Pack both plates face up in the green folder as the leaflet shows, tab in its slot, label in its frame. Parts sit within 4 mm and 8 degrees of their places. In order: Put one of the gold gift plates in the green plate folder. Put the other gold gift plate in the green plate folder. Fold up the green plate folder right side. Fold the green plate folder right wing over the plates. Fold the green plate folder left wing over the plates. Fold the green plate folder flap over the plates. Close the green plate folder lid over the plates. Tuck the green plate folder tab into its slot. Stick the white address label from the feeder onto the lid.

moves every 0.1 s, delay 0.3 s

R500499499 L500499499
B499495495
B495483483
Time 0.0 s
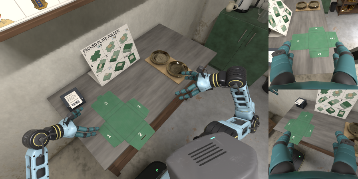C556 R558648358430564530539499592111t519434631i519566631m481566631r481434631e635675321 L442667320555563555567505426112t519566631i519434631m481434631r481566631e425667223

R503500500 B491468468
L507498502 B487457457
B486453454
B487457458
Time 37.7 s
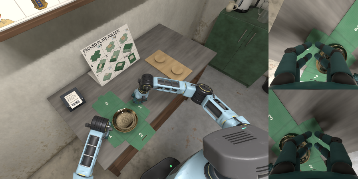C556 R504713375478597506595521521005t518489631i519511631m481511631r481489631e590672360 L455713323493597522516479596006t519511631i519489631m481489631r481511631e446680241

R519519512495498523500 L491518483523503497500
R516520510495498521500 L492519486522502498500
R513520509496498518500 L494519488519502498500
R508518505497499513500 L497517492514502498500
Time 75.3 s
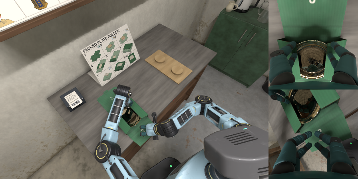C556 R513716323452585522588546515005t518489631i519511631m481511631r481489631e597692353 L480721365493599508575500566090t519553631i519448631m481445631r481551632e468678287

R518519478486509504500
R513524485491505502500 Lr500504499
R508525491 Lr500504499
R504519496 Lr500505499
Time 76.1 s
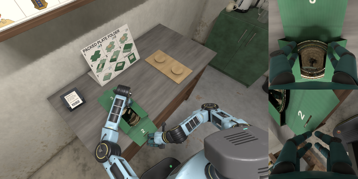C556 R522727312448585508584553488005t518489631i519511631m481511631r481489631e611703347 L479721365493599508575500566090t519553631i519448631m481447631r481552631e468678287

hold
hold
Lm500500501r500506499
hold
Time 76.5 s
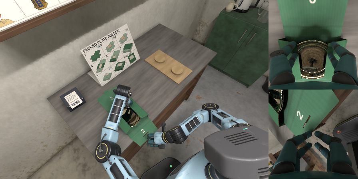C556 R522727312448585508584553488005t518489631i519511631m481511631r481489631e612703347 L479721365493599508575500566090t519553631i519448631m481447631r481552631e469678287

hold
R498500502
R495500504 Lr500503499
R494498505
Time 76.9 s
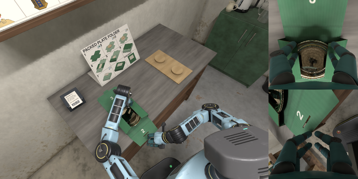C556 R522727312448585508584553488005t518489631i519511631m481511631r481489631e612703347 L480721365493599508575500566090t519553631i519448631m481447631r481555631e469678287

R495495504 Lr500502500
R497490503 Lr500501500
R498487502
R498483503i500498499 Lm500501500
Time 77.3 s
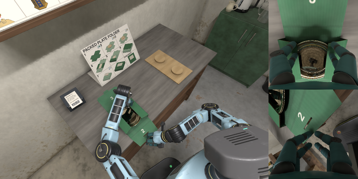C556 R520727313448585508584553488005t518489631i519511632m481511631r481489631e611703347 L480721365493599507575501566090t519553631i519448631m481447631r481555631e469678287

R497480504 Lr500500499
R495475506i500497498 Lr500499500
R493471508i500496498 Lm500501500
R489468512i500495498 Lr500499501
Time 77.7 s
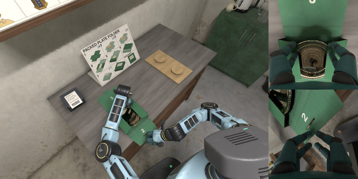C556 R520723314448585508584553487008t518489631i519513632m481511631r481489631e609702348 L480721365493599508575501566090t519553631i519448631m481446631r481555631e469678287

R485466517i500494498 Lm500501500
R481467521i500493498 Lr500498501
R478469524i500492497
R482478520i500492498
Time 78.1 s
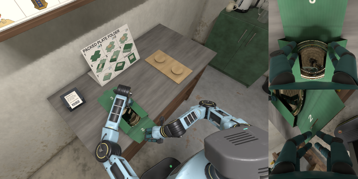C556 R518716316448585507584553487009t518489631i519515632m481511631r481489631e605699350 L480721365492599508575501566090t519553631i519448631m481447631r481555630e469678287

R488488513i500492498 Lr500498501
Lr500497501
hold
hold
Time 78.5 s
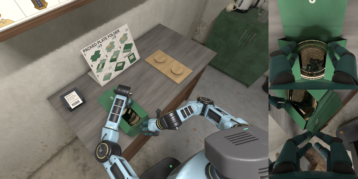C556 R512705323448585508584552487006t518489631i519511631m481511631r481489631e599694352 L480721366493599508575500566090t519553631i519448631m481447631r481554631e469678287

Lr500497501
R498500501i500496499
R492497508 Lm500502500
R484493518i500497499 Lr500496501
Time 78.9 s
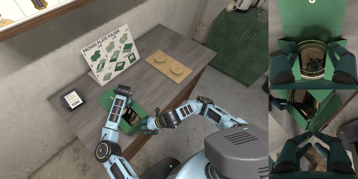C556 R511705324448585508584553487004t518489631i519510630m481511631r481489631e598693353 L480721366493599508575500566090t519553631i519448631m481447631r481554631e469678287

R476493527i500498500e490494501
R472495533500499500500
R473500535499497500500i500501501 Lm500501501
R477506537498495501500i500502501
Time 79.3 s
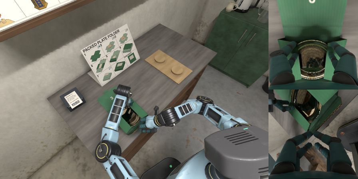C556 R509703327448585508584553488002t518489631i519508630m481511631r481489631e597693353 L480721366493599508575500566090t519553631i519448631m481447631r481554631e469678287

R484514537496492502500i500503501 Lm500500501
R490521537494489503500 Lr500495501
R495527534493487504500i500503501
R498531528492487505500
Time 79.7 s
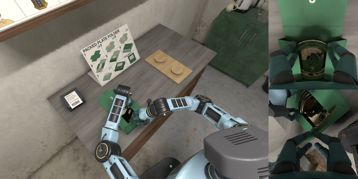C556 R501703336448585505585552489002t518489631i519508630m481511631r481489631e595690354 L480721366493599508575500566090t519553631i519448631m481448631r481554631e469678287

R500532520493489504500i500504502
R501530513494491503500i500505502
R501522507496494502500i500507502
Ri500508503 Lr500495501
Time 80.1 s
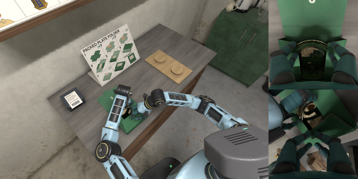C556 R499711347445583490584555497002t518489631i519507630m481511631r481489631e599692354 L480721366493599508575500566090t519553631i519448631m481447631r481554631e469678287

R501506500i500509503
R501503499i500509503
Ri500510503
hold
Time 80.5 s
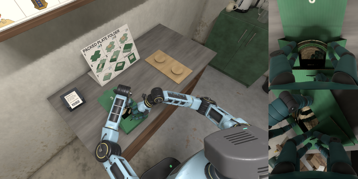C556 R499717350444581483582557500002t518489631i519507630m481511631r481489631e602695353 L480721366493599508575500566090t519553631i519448631m481447631r481553631e469678287

Ri500510503
hold
Ri500509503
Ri500509503
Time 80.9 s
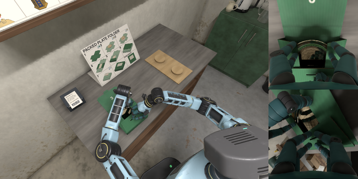C556 R499718350444581483582557500004t518489631i519510630m481511631r481489631e603695353 L480721366493599508575500566090t519553631i519448631m481447631r481553631e469678287

Lt500498500i500502500m500502500r500494501
R501502499 Lt500495500i500501500r500497500
R501505498 L499503498500499500500t500493501i500512501m500512501r500487501
R500507498 L497497499502497498500t500484501i500526500m500526500r500472500
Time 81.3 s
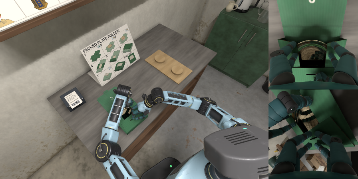C556 R499718350444581483582557500006t518489631i519511631m481511631r481489631e603695353 L480721366493599508575500566090t519553631i519448631m481447631r481553631e469678287

R500510498 L495490499504494496500t500476499i500539495m500541496r500458496
R500511499 L489481501507490493500t500476496i500534492m500538493r500462493
R499512499 L481475502510487491500t500507499i500487500m500489500r500512500
R499512499i500513505 L471476505512486489500i500475502m500476502r500525502
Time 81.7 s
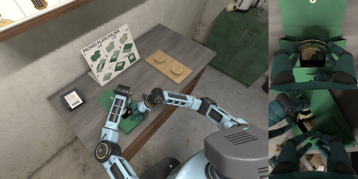C556 R499718350444581483582557500004t518489631i519510630m481511631r481489631e603695353 L479720365494599508574499567061t519541632i519464632m481460632r481538632e468678287

L463481507513486487500
Ri500517507 L456487509514486486500i500488500
Ri500519507m500504501 L452491510515486486500
Ri500521508m500505502 L450493510515487486500
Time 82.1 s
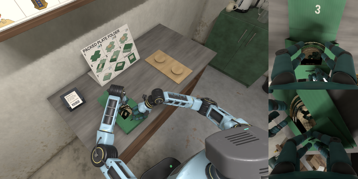C556 R500720350444581484582557500000t518489631i519505628m481509630r481489631e603696352 L474713367502598518564485575059t519540631i519465631m481464632r481535631e465677284

Ri500522508 L451493511516487487500
Ri500524508m500506502 L453496511516487488500
Ri500525508m500506502 L455499511517486490500
Ri500526508m500507503 L459505510517486492500
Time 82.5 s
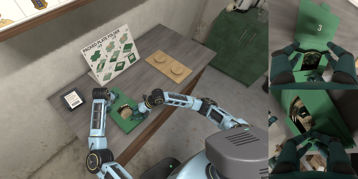C556 R500720350444581484582557500000t518489631i519504628m481508630r481489631e604696352 L460710370513593534549464580069t519543631i519458631m481458631r481543631e460677279

Ri500528508m500507503 L463509510518486494500
Ri500529508m500508503 L467514510519485496500
R498509498i500530508 L470517510519485498500e501525482
Ri500531508m500508503 L473519509519485500500
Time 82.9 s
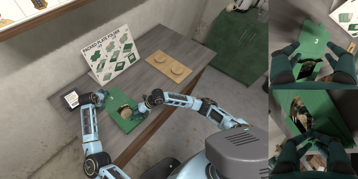C556 R499720350444581484582557500000t518489631i519505628m481509630r481489631e603696352 L447709374517584551532446578069t519543631i519457631m481457631r481543631e458679275

Ri500532508m500509503 L476520509517486500500
Ri500533508 L483520508514489500500
Ri500534508 L491519507509493500500
Ri500535507m500509503 L497515505
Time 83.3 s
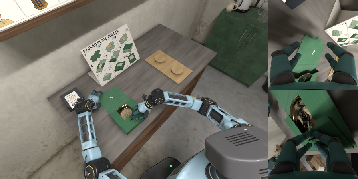C556 R499719350443581484582557500000t518489631i519506629m481509631r481489631e603696352 L437714378510572569518431570070t519543631i519457631m481457631r481543631e457685270

Ri500535507 L500509503502498501500
Ri500536507
Ri500537506
Rm500509502
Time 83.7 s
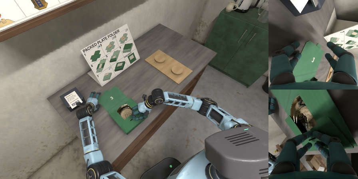C556 R499719350443581485582557501001t518489631i519507630m481510631r481489631e603696352 L434719380505565576513424564069t519543631i519457631m481457631r481543631e459690268

Ri500538506 L500501501m500498500
Ri500538506
Ri500539506 L501501503m500497500
L503501506
Ri500540506 L505501508m500497500
L505501509m500497500
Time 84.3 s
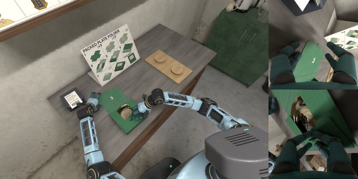C556 R499719350443581485582558501002t518489631i519507630m481511631r481489631e603696353 L434720380504564576513424563069t519543631i519457631m481459631r481543631e459691267

Ri500541505 L504501508
Rm500508503 L504502508m500497500
Ri500541505 L504502507
Ri500541505 L504501505502500500500m500500501
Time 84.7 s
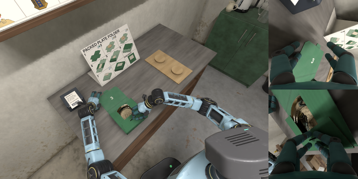C556 R499719350443581485582558501002t518489631i519508630m481512631r481489631e603696352 L435719382504564576513424564069t519543631i519457631m481457631r481543631e460690269

L504499503m500501501
Ri500541505m500507503 L505498502504500501500m500502501
Rm500506502 L505496502504499502500m500503501
Ri500542504 L506494501505499502500m500504501
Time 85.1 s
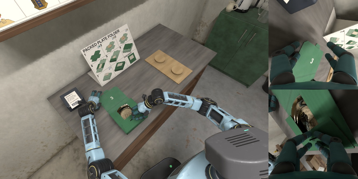C556 R499719350443581485582558501003t518489631i519509630m481512631r481489631e603695353 L435719383504565576514424564069t519543631i519457631m481454630r481543631e460689270

L506492500506499503500m500506501
L506491499506500503500m500508501
Rm500506502 L506490499506500503500m500509501
Ri500542505 L506489499506500503500m500510500
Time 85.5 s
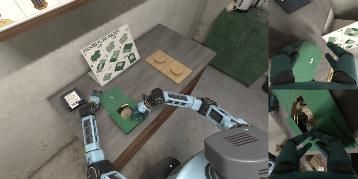C556 R499719350443581485582557501003t518489631i519509630m481512631r481489631e603695353 L436718383502563578516423562069t519543631i519457631m481451631r481543631e460691268

Rm500505502 L506491499505500502500m500511500
L505494500m500511500
Lm500511500
Ri500541505 Lm500511500
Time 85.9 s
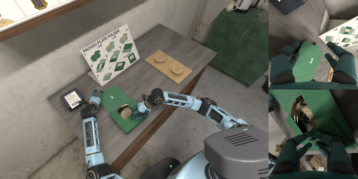C556 R499719350443581484582557501004t518489631i519509629m481512631r481489631e603695353 L437715382499558581520420557069t519543631i519457631m481452631r481543631e459692265

Lm500512500
hold
R500512498m500504502 L503499502501499499500m500511500
L504497501502499500500m500511500
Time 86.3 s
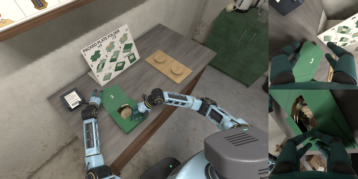C556 R499719350443581485582557501004t518489631i519509629m481512631r481489631e603695353 L437714382498556583522419555069t519543631i519457631m481455631r481543631e458693263

L505494500504499502500
Ri500540505 L507491499505500503500
Rm500504501 L508488498507500504500
L510487496508500505500
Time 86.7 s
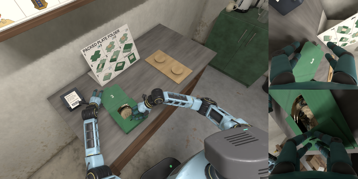C556 R499719350443581485582557501004t518489631i519509629m481512632r481489631e603695353 L437713382498556583522419555069t519543631i519457631m481457631r481543631e458693263

L511485495509500506500m500509500
L513483493510500507500
L515482491511500508500
Ri500539506 L517481489512500509500
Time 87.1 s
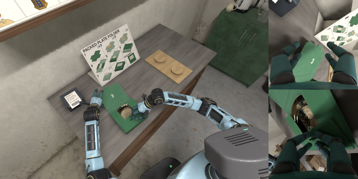C556 R499719350443581485582557501004t518489631i519509629m481511631r481489631e603695353 L439710381495550586526417550070t519543631i519457631m481458631r481543631e458694260

L518480487513501510500
L515485490510501507500m500508500
L508492494506501502500
Ri500538506 L497503501498500495500
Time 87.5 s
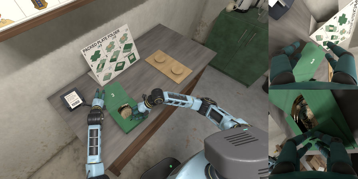C556 R499719350443581485582557501004t518489631i519509629m481512631r481489631e603695353 L441705378490540591535416541070t519543631i519457631m481458631r481543631e457697254

Rm500503501 L486514507491500489500m500507500
L478522509487500485500
L474526508487499483500m500504500
Ri500538506 L473529506490499482500m500498500
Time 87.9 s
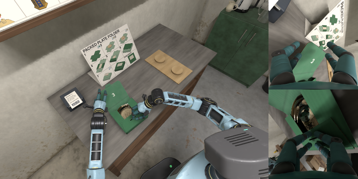C556 R499719350443581485582557501004t518489631i519509629m481512631r481489631e603695353 L444701375488532594541415534070t519543631i519457631m481458631r481543631e458699249

Ri500538506 L473530504493498482500m500494500
L479525503496498485500m500494500
Rm500503500 L487516501
Ri500537506
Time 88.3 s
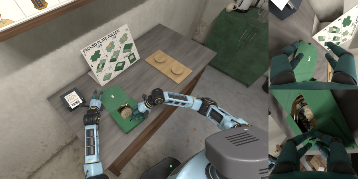C556 R499719350443581485582558501003t518489631i519509629m481511631r481489631e603695353 L437709378494546589526415546069t519543631i519457631m481463631r481543631e456695256

hold
Rm500503501 Lm500499500
hold
hold
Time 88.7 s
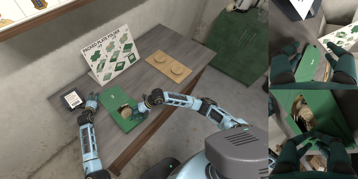C556 R499719350443581485582557501003t518489631i519509629m481511631r481489631e603695353 L432715379499550587514414549069t519543631i519457631m481458631r481543631e457694259

Rm500502501
L499501501
L498501500
Ri500536506
L498501500
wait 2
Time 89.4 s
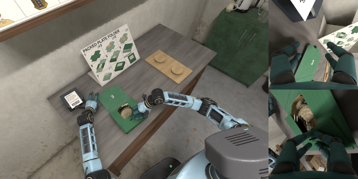C556 R499719350443581485582557501003t518489631i519509629m481512631r481489631e603695353 L431716379499550587514414549069t519543631i519457631m481457631r481543631e457694259

Ri500536507m500502502
hold
L501502502498500499500
Rm500502501 L503506509493502497500
L506509516488503496500
L508509519488503496500
L509507517490502497500
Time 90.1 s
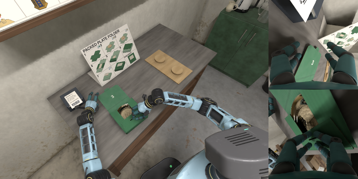C556 R499719350443581485582557501003t518489631i519508629m481511631r481489631e603695353 L431716379499550587514414550070t519543631i519457631m481457631r481543631e457694259

Rm500503501 L508503512495501499500
L506499508498501501500
Ri500537506 L505493503502500503500
L505488499505500504500
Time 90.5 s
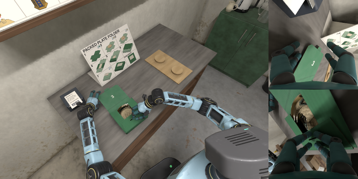C556 R499719350443581485582557501002t518489631i519508629m481510631r481489631e603695353 L434719384504559580512420559070t519543631i519457631m481457631r481543631e459690268

Ri500538506 L506484496508500506500m500502500
L507481494511500508500
L509479492512500510500m500504500
Rm500504500 L511477490514500511500
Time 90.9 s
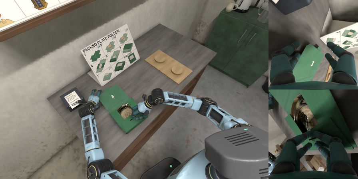C556 R499719350443581485582557501002t518489631i519508629m481511631r481489631e603695353 L435717385503560580514420559070t519543631i519457631m481455631r481543631e459689269

L514476488515500512500m500505500
L516475486516500512500m500505500
Rm500503501 L518475484516501512500m500506500
Ri500539506 L517477485515501511500
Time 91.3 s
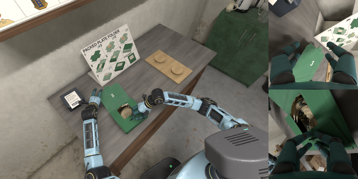C556 R499719350443581485582557501002t518489631i519508629m481511631r481489631e603695353 L437711383497550587522416549070t519543631i519457631m481454631r481543631e457692262

Lm500507500
L504495497504500501500
L491509505495500494500m500501500
L482520510488500489500m500498500
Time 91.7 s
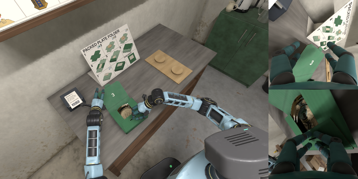C556 R499719350443581485582557501003t518489631i519508629m481512631r481489631e603695353 L441703378491534593534413535070t519543631i519457631m481454631r481543631e456696252

L476527512484500485500m500497500
Rm500502502 L475530510485500484500
L476531507489498482500
Ri500540506 L478529504494497484500
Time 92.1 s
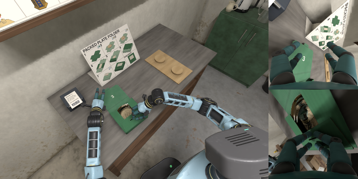C556 R499719350443581485582557501003t518489631i519508629m481511631r481489631e603695353 L441703378492535593532412536070t519543631i519457631m481459631r481543631e456696253

L485521501497497488500
hold
Rm500503501
hold
